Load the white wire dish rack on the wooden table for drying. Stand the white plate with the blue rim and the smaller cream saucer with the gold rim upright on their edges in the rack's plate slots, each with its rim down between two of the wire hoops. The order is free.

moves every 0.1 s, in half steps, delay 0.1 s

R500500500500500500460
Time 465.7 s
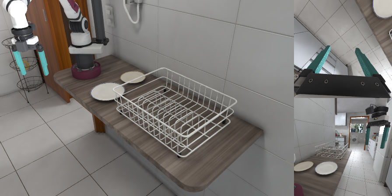C534 R388608458500600500600500495080

R507508505502498499460
R516520513502496496460
R527532519505492488460
R535540522507486478460
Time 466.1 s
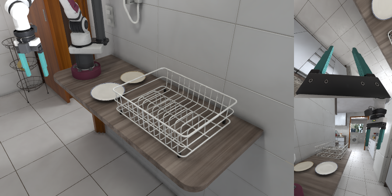C534 R391611460502600501600498497053

R539544527511480470500
R540542529512476468500
R543542529512476468500
R540540529512478468500
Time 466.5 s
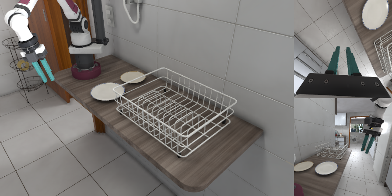C534 R398618464519598509598481508020

R538540528514478467500
R540540529513476465500
R540540529511476467500
R539538530512478468500
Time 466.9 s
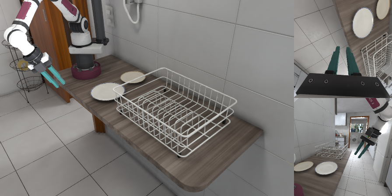C534 R407628471540589524586455523020

R538536528512478468500
R538536528512476468500
R536538530514476467500
R536538530514478467500
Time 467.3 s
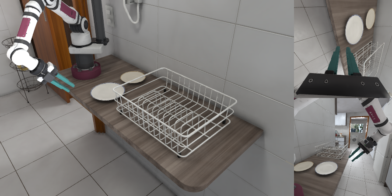C534 R414635476552577537572437530020

R533538529512478468500
R533538529511478467500
R532538528511480470500
R531538526509482474500
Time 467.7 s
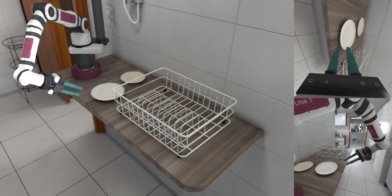C534 R422644483561557554547418533020

R525536523507486481500
R518532518504492489500
R512520511502496496500
hold
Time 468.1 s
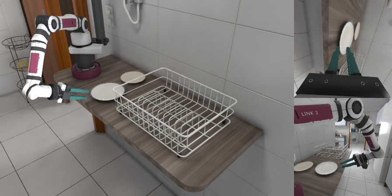C534 R427651487562547562533412533020

hold
R501502502
R508516509
R514528517
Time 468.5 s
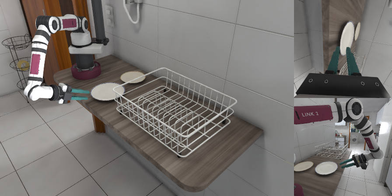C534 R427651488562547563533412533020

R517530520
R518526518
R522518523
R526512528
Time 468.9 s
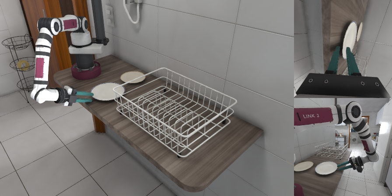C534 R431657491562547563533412533020

R524506524
R517502517
R509502511500500500480
hold
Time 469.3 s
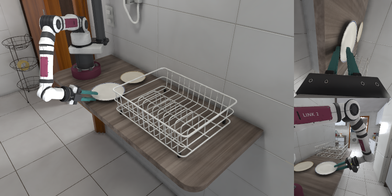C534 R435658496562547562534412533020

hold
hold
hold
hold
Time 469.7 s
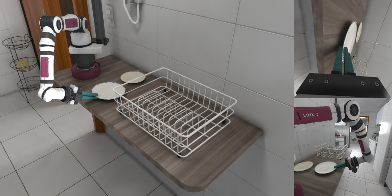C534 R436658497563546563532411532004

hold
hold
R500488497
R502468496495500504500
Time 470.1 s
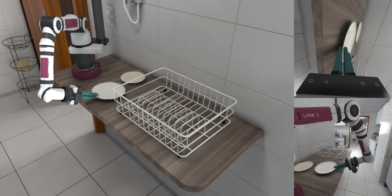C534 R436658497563545563532411532003

R509440489491498502500
R518416484487492498500
R526408481479486494500
R529414478472482492500
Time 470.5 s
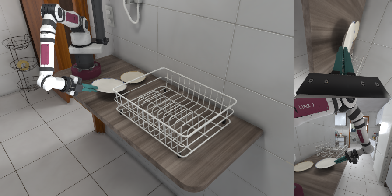C534 R438645494560552561532415541003

R530424477469480492500
R532428475468478491500
R534430476468480491500
R536430474469480492500
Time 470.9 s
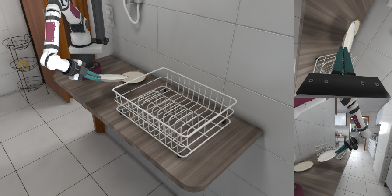C534 R444629489554563556520426564003

R537430473468480493500
R539432472467480492500
R541434470468480491500
R543436471468480491500
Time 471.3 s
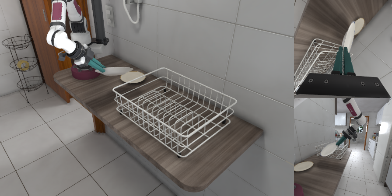C534 R452615484549574547507443582003

R546436468467480492500
R549438465467480492500
R551440464467480492500
R552444463467480492500
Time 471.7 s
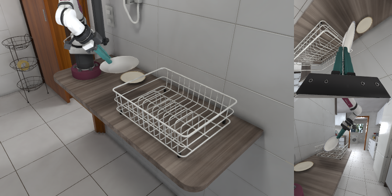C534 R462602477546582535492464593003

R554446462467480492500
R555450460467480492500
R561454458467480492500
R563460456467480492500
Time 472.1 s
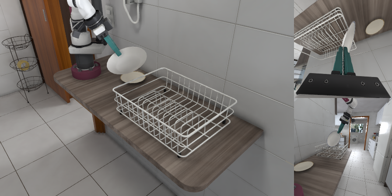C534 R471593470545586523478485596003

R567466455467480492500
R570474453467480492500
R572484451467480492500
R572494449467480492500
